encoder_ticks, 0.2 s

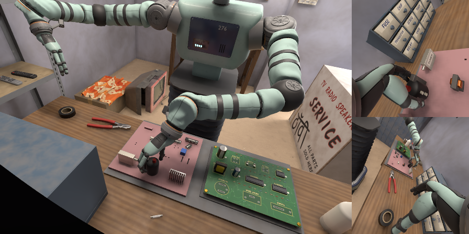R joints 2 80 19 88 144 -102 -31, 399 -500 201, -1 0 -100, 51 86 0, 81, tips 13 -10 103, 18 89 104, 3 90 105. L joints 76 25 -74 80 61 -65 68, 565 -46 60, 1 1 -100, -87 49 0, 51, tips 13 -7 105, 20 -71 106, 5 -71 106. Torso joints 222. Camera 888 86 525, -76 -18 -62, -32 94 11
2071,2962,2260,3052,3687,891,1698,81,13,-10,103,18,89,104,3,90,105,2915,2335,1211,2958,2744,1305,2825,51,13,-7,105,20,-71,106,5,-71,106,222

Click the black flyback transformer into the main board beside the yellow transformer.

2071,2961,2259,3052,3687,892,1698,81,13,-10,103,18,89,104,3,90,105,2914,2335,1211,2958,2744,1305,2825,45,13,-12,105,20,-67,106,5,-66,106,222
